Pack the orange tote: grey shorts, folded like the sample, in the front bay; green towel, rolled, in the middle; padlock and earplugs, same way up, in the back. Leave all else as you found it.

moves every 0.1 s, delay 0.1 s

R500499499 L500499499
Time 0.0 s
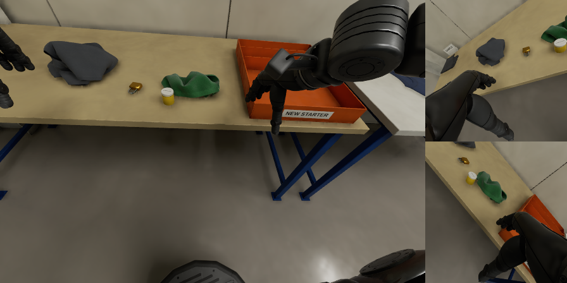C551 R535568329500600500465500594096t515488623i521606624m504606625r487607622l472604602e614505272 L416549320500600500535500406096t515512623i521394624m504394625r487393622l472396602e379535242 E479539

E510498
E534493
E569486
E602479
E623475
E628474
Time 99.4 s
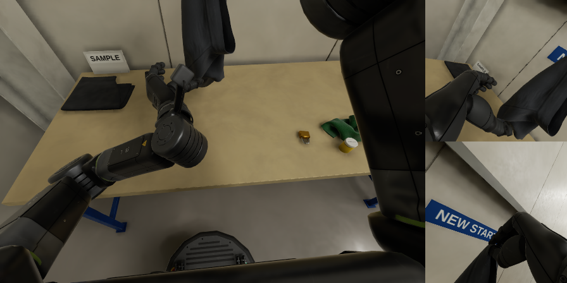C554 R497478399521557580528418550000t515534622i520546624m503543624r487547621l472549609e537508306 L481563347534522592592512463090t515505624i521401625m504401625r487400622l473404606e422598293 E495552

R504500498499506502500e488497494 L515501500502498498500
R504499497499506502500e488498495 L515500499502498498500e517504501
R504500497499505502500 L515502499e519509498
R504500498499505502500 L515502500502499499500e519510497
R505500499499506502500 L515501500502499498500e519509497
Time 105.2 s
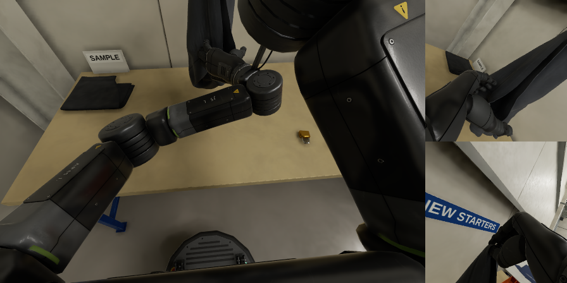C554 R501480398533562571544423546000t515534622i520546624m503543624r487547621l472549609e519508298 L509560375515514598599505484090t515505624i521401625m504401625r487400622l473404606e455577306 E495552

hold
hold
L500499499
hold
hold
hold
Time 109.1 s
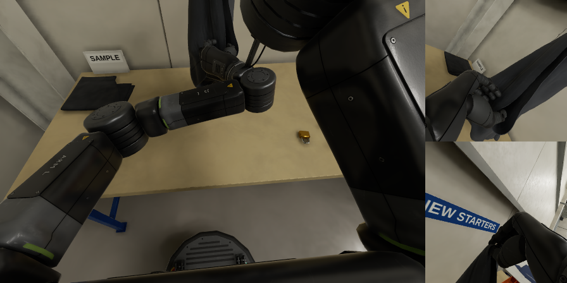C554 R501480398533562571544423546000t515534622i520546624m503543624r487547621l472549609e520508299 L506560377516514598599505484027t515476625i521435625m504433625r488432622l472440609e451571309 E495552

Lt500495500i500505500m500504500r500506500l500505500
Lt500494500i500505500m500504500r500506500l500505500
Lt499494500i500505500m500504500r500506500l501505500
Lt499494500i500505500m500504500r500506500l501506500
Lt500494500i500506500m500504500r500506500
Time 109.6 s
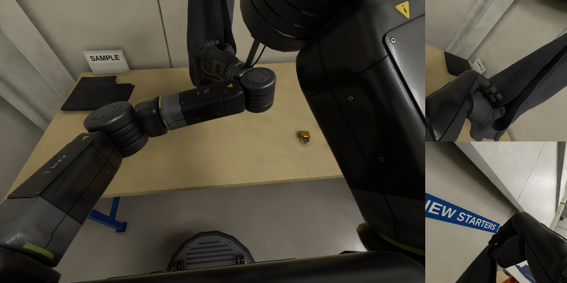C554 R501480398533562571544423546000t515534622i520546624m503543624r487547621l472549609e520508299 L506560377515514598599505484012t515468625i521443626m504439625r488441622l472448609e451571309 E495552

Lt500494500i500506500m500505500r500506500
Lt500494499i500506499m500505500r500506500
Lt500494500i500506499m500505500r500506500
Lt500494500i500506499m500505500r500506499
Lt500493500m500505500
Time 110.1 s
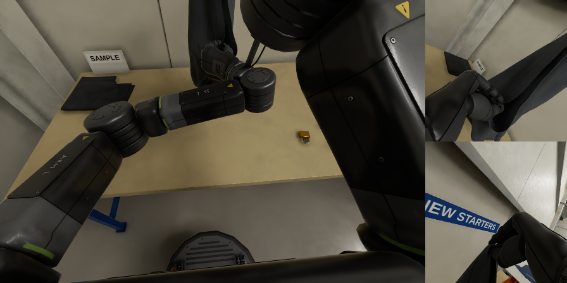C554 R501480398533562571544423546000t515534622i520546624m503543624r487547621l472549609e520508299 L506560377515514598599505484000t515462625i521448626m504446625r487450622l473451609e451571309 E495552

Lt500491499m500505500
Lt500496498i499503499m500505499
Lt502482494i498509497m500504498
Lt504466487i497517493m500509496
Lt506455479i497522489m501511494
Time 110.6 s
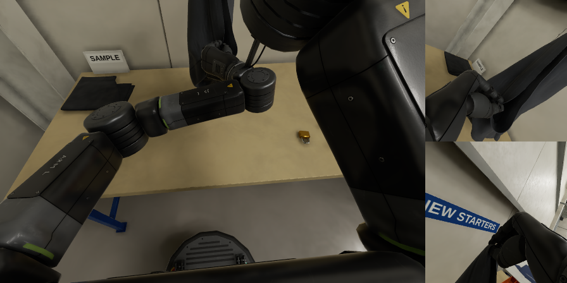C554 R501480398533562571544423546000t515534622i520546624m503543624r487547621l472549609e520508299 L506560377515514598599505484000t514462626i521450626m504450626r487453621l473451609e451571309 E495552

hold
hold
hold
hold
hold
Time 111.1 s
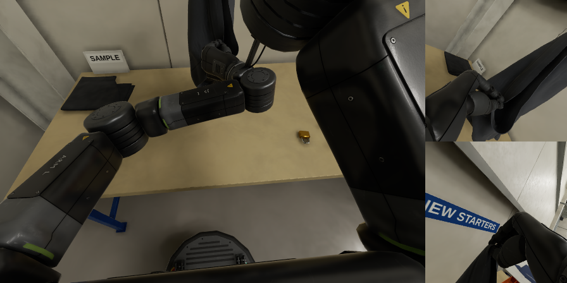C554 R501480398533562571544423546000t515534622i520546624m503543624r487547621l472549609e520508299 L506560377515514598599505484000t515458626i523449626m508450626r487453621l473451609e451571309 E495552

hold
hold
hold
hold
hold
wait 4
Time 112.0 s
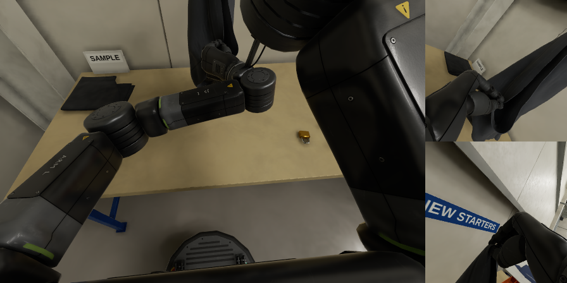C554 R501480398533562571544423546000t515534622i520546624m503543624r487547621l472549609e520508299 L506560377515514598599505484000t515458626i523449626m508450626r487453621l473451609e451571309 E495552

hold
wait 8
R503499498 L495497500500500502500
R506499500500498500500 L490496500499501504500
R510499502500497500500 L485495501498502507500
R512499503499496499500 L482493502498503509500
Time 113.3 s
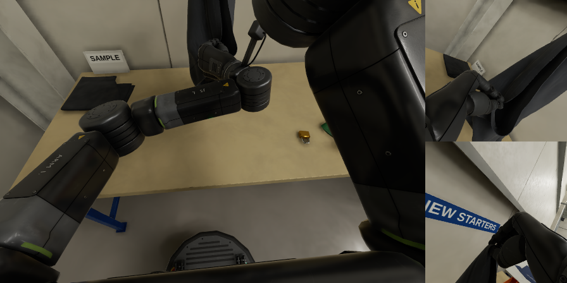C554 R503480399532561572543423547000t515534622i520546624m503543624r487547621l472549609e523508301 L503560377516516597598508483000t515458626i523449626m508450626r487453621l473451609e449571309 E495552

R513499503499495499500 L479491503497504510500e474501500
R514500503499494499500 L477491504497504511500
R514500503499494499500 L476490504497504512500
R514500503499494499500 L476489504497504512500
R513500503499495499500 L476489504496504512500
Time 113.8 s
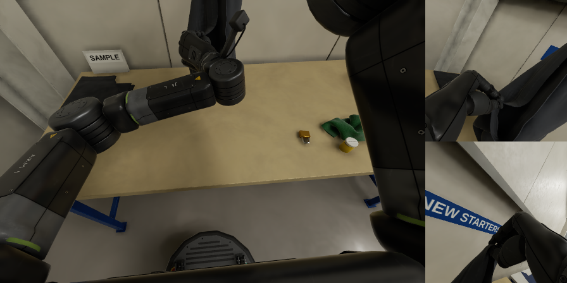C554 R509481401527562574537423552000t515534622i520546624m503543623r487547621l472549609e538508306 L492556379518524595593526475000t515457626i523449626m508450626r487453621l473451609e436569309 E495552

R513501503499495499500 L477488504496504512500
R512502503499494499500 L478487504497504512500
R513503503499494499500 L477486505497504512500e473484495
R513503503500494499500 L478487505497503512500e475482495
R513503502500494499500 L478485505496503512500
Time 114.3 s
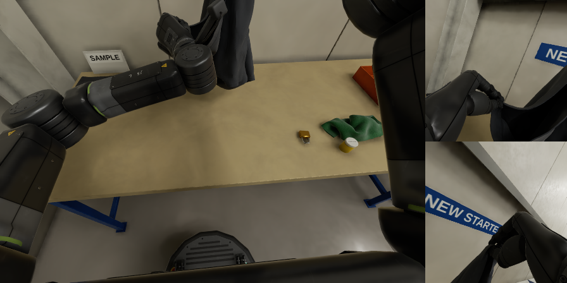C554 R515483404521563575530423556000t515534622i520546624m503543623r487547621l472549609e551510309 L480551382519534592584543467000t515457625i523449626m508449626r487453621l473451609e421563307 E495552

R512505502499494499500 L479486505496504512500
R511506502499495499500e520504501 L479483506497504512500
R510507502499495499500 L480484506497504512500
R510506501499494499500 L480483506496504512500
R509507501499494499500 L481482506496504512500
